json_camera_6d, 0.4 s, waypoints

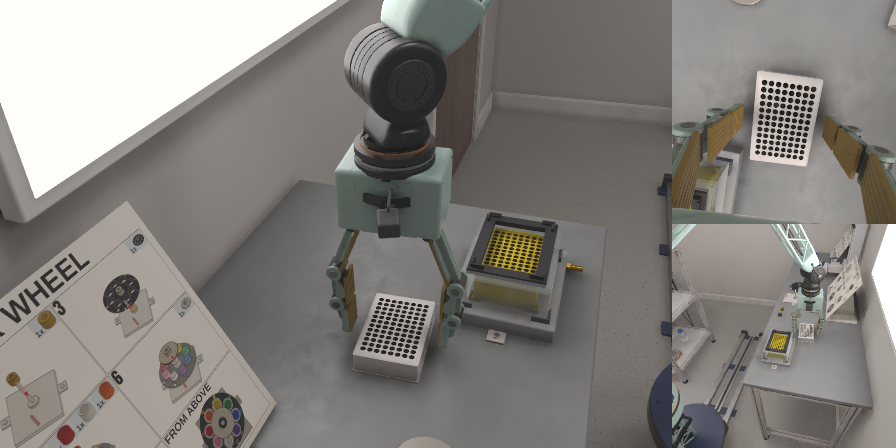R 79 128 830, 6 84 54, -95 -12 28, 115. Camera 601, -5 -84 -54
{"arm": {"position": [0.079, 0.128, 0.830], "rotation": [-0.300, 0.533, -0.791, -0.952, -0.118, 0.282], "gripper": 0.115}}

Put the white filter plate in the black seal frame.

{"arm": {"position": [0.079, 0.130, 0.831], "rotation": [-0.300, 0.531, -0.792, -0.952, -0.120, 0.280], "gripper": 0.075}}
